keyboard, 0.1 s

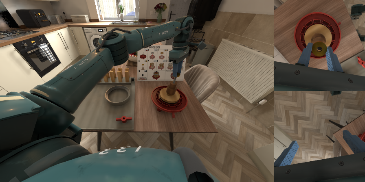R 447 164 33, 0 100 0, -90 0 43, 110. L 216 264 427, 14 98 -14, -71 0 -70, 34. Base. Head 26 43. Camera 507, 0 68 73, 100 0 0

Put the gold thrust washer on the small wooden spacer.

L> x34
